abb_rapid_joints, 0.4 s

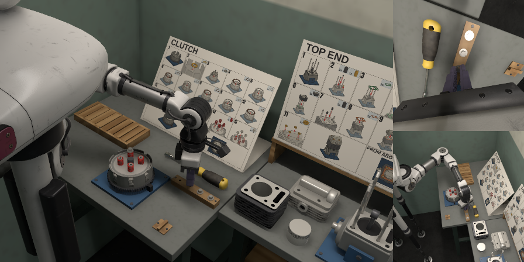R joints -36 88 98 124 -84 -85 -18, 598 -170 844, 0 0 -100, -94 -33 -1, 9. Torso joints 640. Base. Camera -182 -522 1643, 74 33 -59, 45 -89 6
MoveAbsJ [-36.5,88.4,97.8,124.3,-84.0,-84.6,-17.6], vmax, fine, tool0;
g_MoveTo 8.9;
Set_torso [640.0];
Set_base [0.0,0.0,0.0];

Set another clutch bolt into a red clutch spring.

MoveAbsJ [-41.3,89.9,94.3,128.8,-86.9,-86.9,-42.2], vmax, fine, tool0;
g_MoveTo 0.2;
Set_base [-0.1,0.0,0.0];
